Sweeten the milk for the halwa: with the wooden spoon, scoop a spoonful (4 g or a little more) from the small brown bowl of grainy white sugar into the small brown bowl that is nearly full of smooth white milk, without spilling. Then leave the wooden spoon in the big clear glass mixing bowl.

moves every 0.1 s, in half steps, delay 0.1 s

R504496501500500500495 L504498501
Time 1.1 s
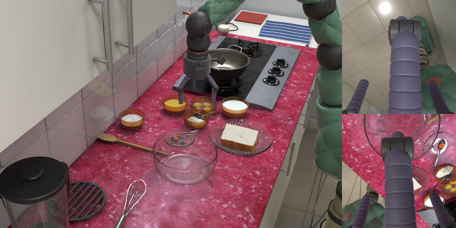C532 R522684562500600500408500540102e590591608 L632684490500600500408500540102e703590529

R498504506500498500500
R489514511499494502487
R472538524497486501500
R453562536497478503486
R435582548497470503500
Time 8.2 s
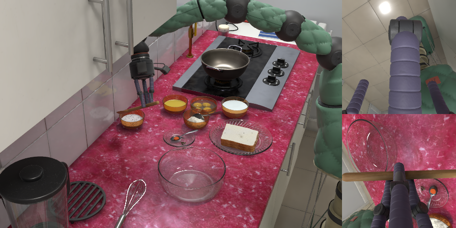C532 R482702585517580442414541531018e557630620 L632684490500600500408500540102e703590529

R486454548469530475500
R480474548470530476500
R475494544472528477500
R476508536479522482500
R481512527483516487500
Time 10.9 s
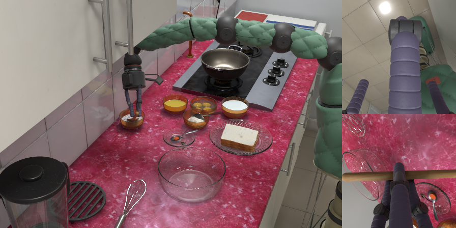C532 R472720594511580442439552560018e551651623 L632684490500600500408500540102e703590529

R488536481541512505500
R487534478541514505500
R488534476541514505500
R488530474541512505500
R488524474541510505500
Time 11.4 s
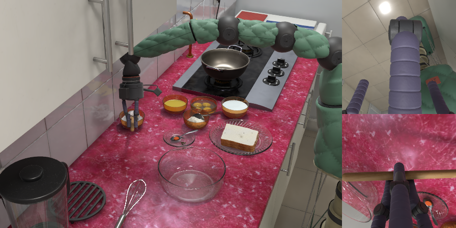C532 R469729590505593464444532576018e551648615 L632684490500600500408500540102e703590529

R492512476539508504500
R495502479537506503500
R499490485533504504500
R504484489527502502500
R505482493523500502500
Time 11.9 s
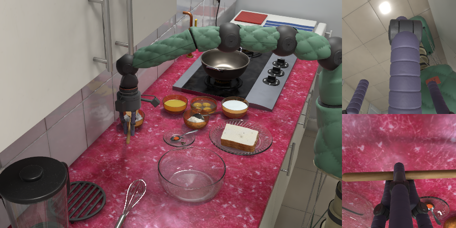C532 R467732586501599489447510584018e551650605 L632684490500600500408500540102e704590529

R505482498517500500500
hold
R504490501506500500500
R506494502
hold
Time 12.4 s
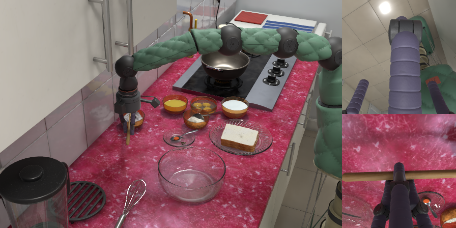C532 R467730585501600500448501585018e551651601 L632684490500600500408500540102e704590529

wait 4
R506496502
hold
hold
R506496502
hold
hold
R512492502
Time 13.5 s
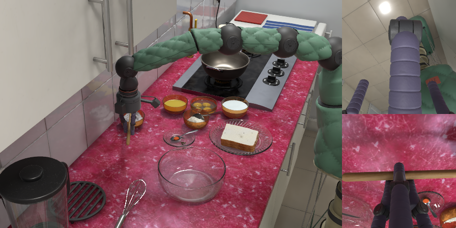C532 R467730585501600500448500585018e551650601 L632684490500600500408500540102e704590529

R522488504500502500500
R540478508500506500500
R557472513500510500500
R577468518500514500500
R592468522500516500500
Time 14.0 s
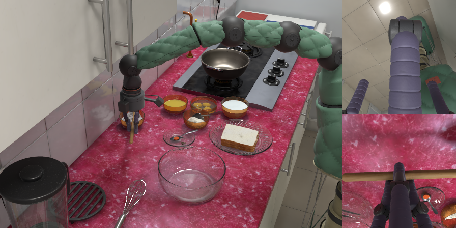C532 R471728585501600500450500586018e553641603 L632684490500600500408500540102e704590529

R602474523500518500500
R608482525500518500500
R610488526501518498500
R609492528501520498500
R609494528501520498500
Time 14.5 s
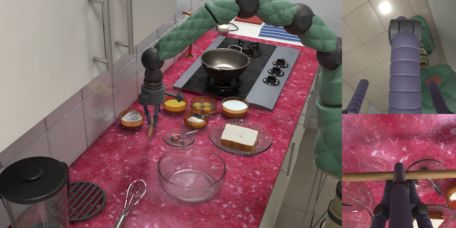C532 R489725590500600500460500592018e563620609 L632684490500600500408500540102e703590529

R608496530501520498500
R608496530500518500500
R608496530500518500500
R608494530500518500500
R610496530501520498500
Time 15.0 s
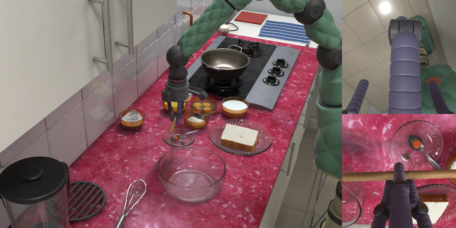C532 R510724595500600500472500596018e574607614 L632684490500600500408500540102e703590529

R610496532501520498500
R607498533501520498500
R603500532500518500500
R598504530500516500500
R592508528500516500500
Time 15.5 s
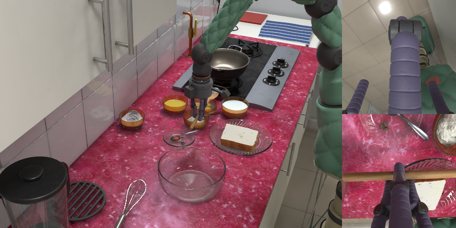C532 R530725601500600500485500599018e586598618 L632684490500600500408500540102e703590529

R584514527501514498500
R572516525501512498500e518488509
R561516520501510498500e512490507
R546512515500508500500e507494505
R534506511500506500500e501498503
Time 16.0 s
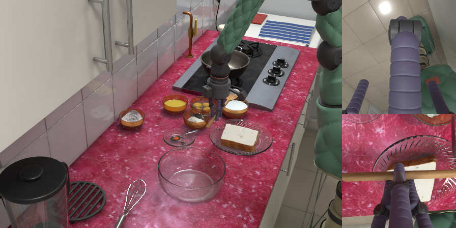C532 R546728606501600500494500600018e592594620 L632684490500600500408500540102e703590529

Re504498501
R511498504
hold
hold
hold
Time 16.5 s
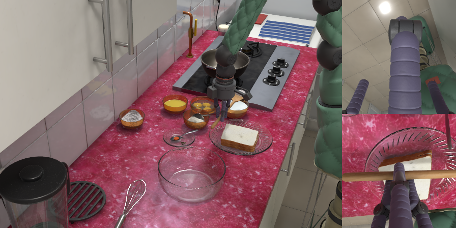C532 R550729607501600500497500600018e593593621 L632684490500600500408500540102e703590529

hold
hold
R502496501
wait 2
R501496503495500496500
R501494503488500491500
R500492504480500486500
R500488504470502483500
R497486507463502478500
R495484509460500476500
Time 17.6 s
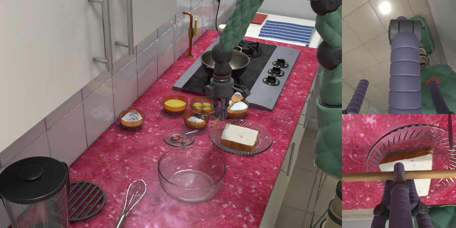C532 R550729608507599492497509600018e591594622 L632684490500600500408500540102e703590529

R492480510460500476500
R491478512460500476500
R490476515460500476500
R491474518458500476500
R490472522458500476500
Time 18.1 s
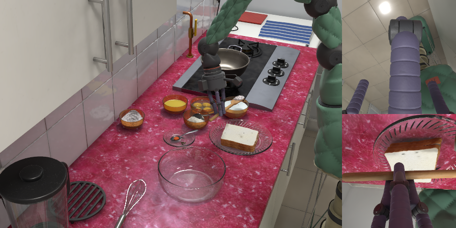C532 R548725609522591466501535594018e585598628 L632684490500600500408500540102e703590529

R489468524458500476500
R488466527460500476500
R487464529460500476500
R484464530460500476500
R484464532459500474500
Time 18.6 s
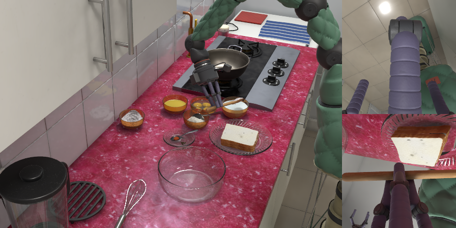C532 R545720614536574443509558581018e577607635 L632684490500600500408500540102e703590529

R483466534459500474500
R483468534460500475500
R486474531467500479500
R489480524474500484500
hold
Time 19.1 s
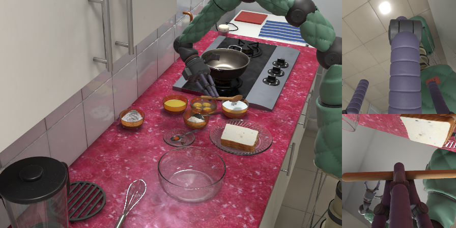C532 R541714620546549426520575563018e569620643 L632684490500600500408500540102e703590529

hold
R503494503496500499500
R504496501
hold
hold
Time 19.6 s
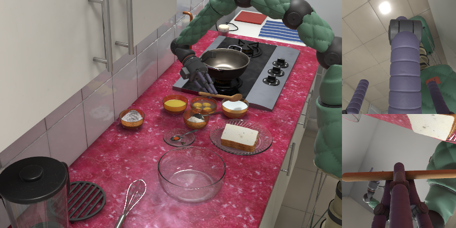C532 R540713622548542423524579557018e568625645 L632684490500600500408500540102e703590529

hold
hold
hold
hold
hold
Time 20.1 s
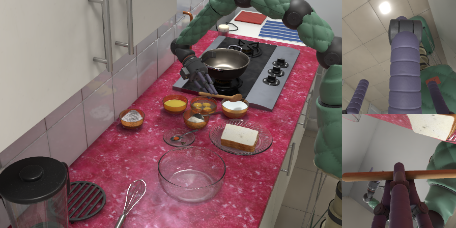C532 R540713622548542423524579557018e567625645 L632684490500600500408500540102e703590529

hold
hold
hold
hold
hold
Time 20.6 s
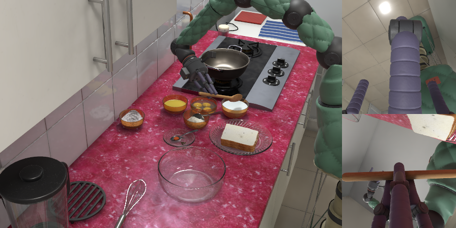C532 R540713622548542423524579557018e567625645 L632684490500600500408500540102e703590529

hold
hold
hold
hold
R502494501
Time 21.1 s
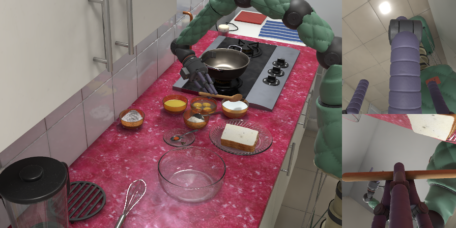C532 R540713622548542423524579557018e567625645 L632684490500600500408500540102e703590529

R502480494501500503500
R502460484502500505500
R501432464507498511500
R498412444508498518500
R490414417511498523500
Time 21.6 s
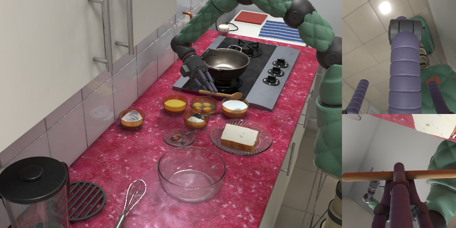C532 R540709620547544423522578558018e569620643 L632684490500600500408500540102e703590529

R484432394512498526500
R477454374512498526500
R473472362513498528500
R469480354512498530500
R468484351512498530500
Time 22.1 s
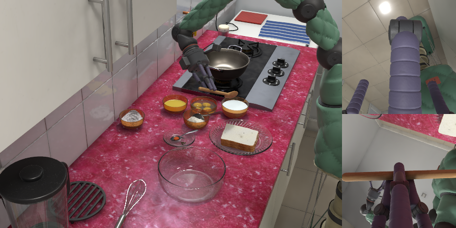C532 R536697599541557428508576565018e577605631 L632684490500600500408500540102e703590529

R470486352512498530500
R470488352512498530500
R470492350514498531500
R470494350514498531500
R469496350514498531500
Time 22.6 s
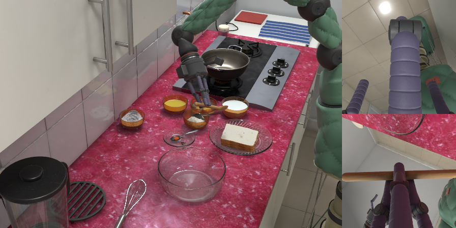C532 R530695570529570435492570571018e581599620 L632684490500600500408500540102e703590529

R469496350512498530500
R469498350512498530500
R470500350512498532500
R470504352512498532500
R471508355512498532500
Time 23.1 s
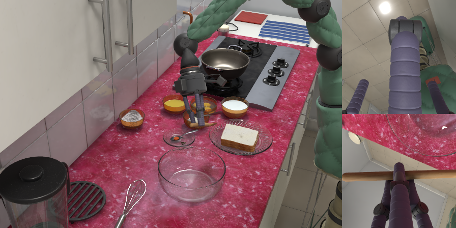C532 R523696541516580443477559577018e580599609 L632684490500600500408500540102e703590529

R474530369511498528500
R478554383510498525500
R482584404509498522500
R487606420507500522500
R491614439506500517500
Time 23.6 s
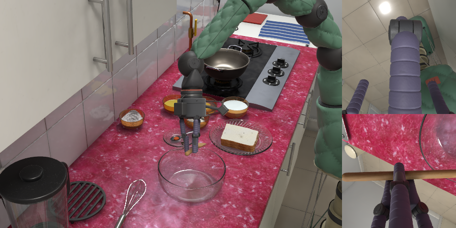C532 R518703516502586449466548581018e576605594 L632684490500600500408500540102e703590529

R496612454505500515500
R498592471
R501572485
R501548496501500503500
R502528501
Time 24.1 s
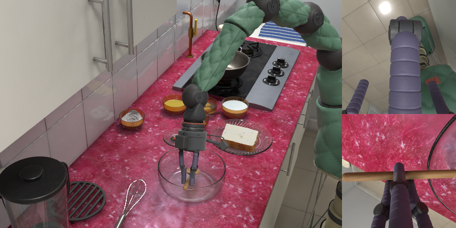C532 R517723506495588452462543582018e571617585 L632684490500600500408500540102e703590529

hold
hold
hold
hold
R503496503500500500519
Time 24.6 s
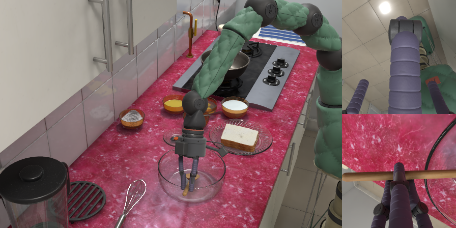C532 R516727506494588452462542582018e570619584 L632684490500600500408500540102e703590529

hold
hold
R502496501
hold
hold
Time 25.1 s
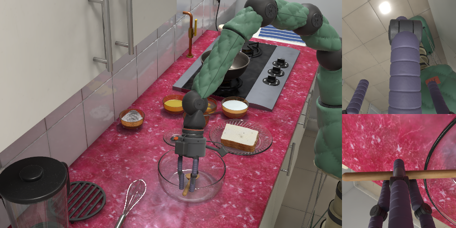C532 R516727507494588452462542582037e570619584 L632684490500600500408500540102e703590529

R504494501
R504486506
R504474512500500500507
R505452521
R505430527500500500518
